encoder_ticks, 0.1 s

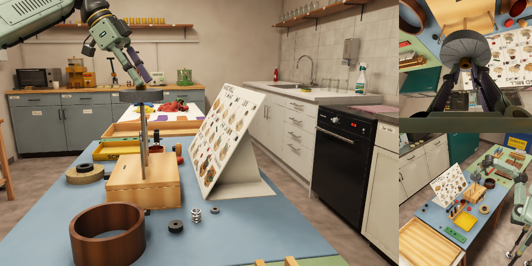R joints 77 113 -55 96 -86 98 -132, 718 -212 304, 49 -20 -85, 39 92 1, 24. Torso joints 594. Base. Camera 683 -918 337, 25 94 -25, 97 -26 -1
2928,3337,1420,3139,1072,3168,547,24,594,0,0,2048

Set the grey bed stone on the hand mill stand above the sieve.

2937,3323,1418,3161,1065,3158,557,0,594,0,0,2048
